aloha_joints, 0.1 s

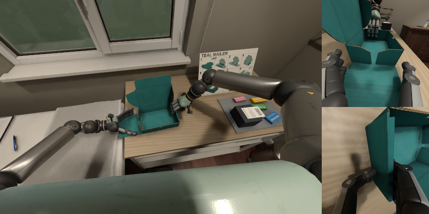R joints 74 45 -95 91 -55 12 39, 522 -137 31, -6 49 -87, -9 87 49, 5, tips 0 -6 142, 23 16 146, 0 16 146, -23 17 146. L joints 13 52 -39 91 -43 37 110, 459 135 46, 16 -97 -20, -99 -16 0, 126, tips 0 75 145, 23 -83 142, 0 -82 141, -23 -79 144. Torso joints 734. Base. Head -5 55. Camera 126 -6 670, 57 -5 -82, -9 -100 0
[0.231, 0.901, -0.672, 1.582, -0.758, 0.653, 1.924, 1.00, 0.000, 0.075, 0.145, 0.023, -0.083, 0.142, 0.000, -0.082, 0.141, -0.023, -0.079, 0.144, 1.289, 0.782, -1.661, 1.588, -0.968, 0.205, 0.677, 0.04, 0.000, -0.006, 0.142, 0.023, 0.016, 0.146, 0.000, 0.016, 0.146, -0.023, 0.017, 0.146, 0.734, 0.000, 0.000, 0.000, -0.087, 0.961]

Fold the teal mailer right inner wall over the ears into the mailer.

[0.232, 0.900, -0.672, 1.581, -0.758, 0.653, 1.924, 0.98, 0.000, 0.064, 0.149, 0.023, -0.075, 0.145, 0.000, -0.075, 0.144, -0.023, -0.071, 0.147, 1.286, 0.781, -1.663, 1.584, -0.967, 0.203, 0.678, 0.00, 0.000, -0.005, 0.142, 0.023, 0.010, 0.144, 0.000, 0.009, 0.143, -0.023, 0.008, 0.143, 0.734, 0.000, 0.000, 0.000, -0.085, 0.961]
